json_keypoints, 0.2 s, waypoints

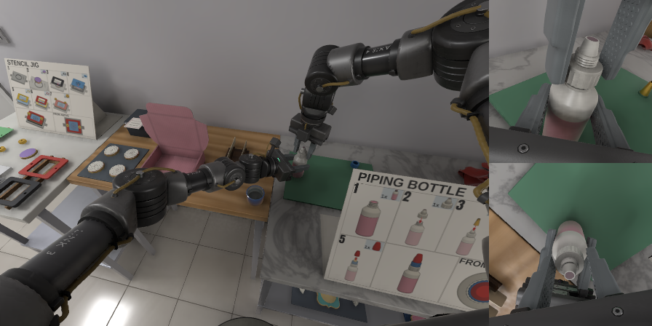R 603 -269 121, 0 0 -100, -75 -66 0, 38. L 606 -274 69, 26 -93 -25, -96 -27 0, 46. Camera 130 -10 593, 69 -9 -72, -13 -99 0
{"right": {"points": [602.7, -268.4, 240.9, 624.9, -249.4, 121.0, 581.5, -287.9, 120.9]}, "left": {"points": [574.4, -162.2, 99.3, 574.0, -282.9, 69.1, 637.2, -265.3, 69.0]}}

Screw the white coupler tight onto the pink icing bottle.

{"right": {"points": [603.6, -268.6, 240.6, 617.5, -248.9, 120.7, 590.7, -288.6, 120.6]}, "left": {"points": [574.1, -162.2, 99.3, 574.9, -282.5, 68.9, 635.5, -265.6, 68.8]}}
